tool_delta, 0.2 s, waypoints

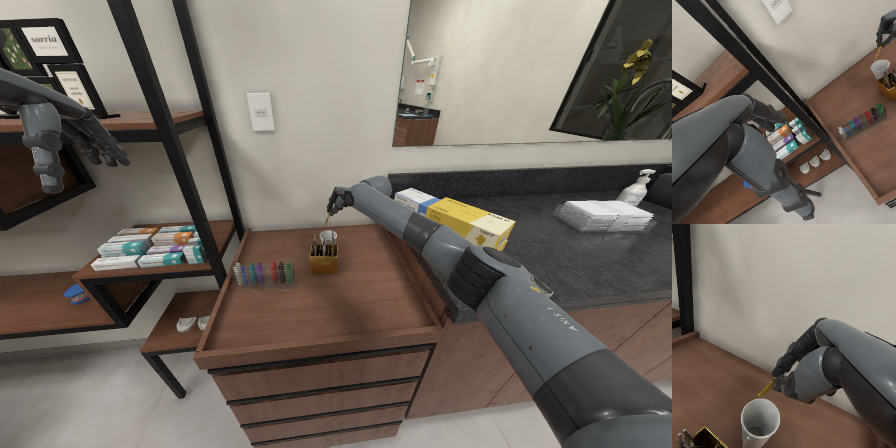R -15 383 710, -46 88 16, -23 -29 93, 0, tips 16 40 124, 24 52 125, 6 45 63, -14 43 57. L -382 109 338, 0 100 0, 11 0 -99, 96, tips 17 13 122, 29 -106 123, 6 -107 125, -18 -107 121. Camera 1360, 0 53 85, 100 0 0

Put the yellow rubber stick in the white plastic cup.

R493499498500502498500t503510497i499491496m500500500r500500500 L499500500
